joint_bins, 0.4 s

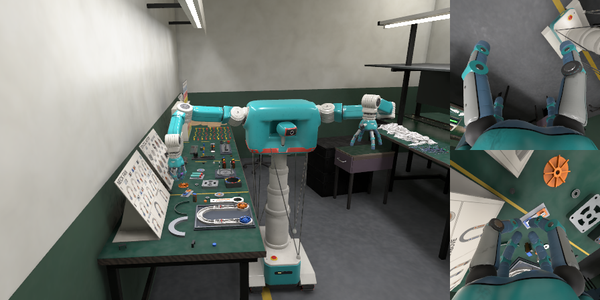R joints 42 97 -59 85 -76 78 95, 350 -614 901, -13 4 -99, 14 99 2, 20, tips 0 -17 123, 17 0 123, 0 17 123, -16 0 123. L joints 64 81 -39 114 -78 106 -40, 394 359 1071, 0 0 -100, 0 -100 0, 126, tips 0 73 123, 73 0 123, 0 -73 123, -73 0 123. Torso joints 440. Base. Camera 1865 -401 1516, -96 3 -30, 3 100 -2

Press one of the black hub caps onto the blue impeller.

111 124 121 103 135 114 121 41 128 128 128 128 128 128 128 128 128 128 128 128 128 128 128 128 128 128 128 255 128 128 128 128 128 128 128 128 128 128 128 128 128 128 128 128
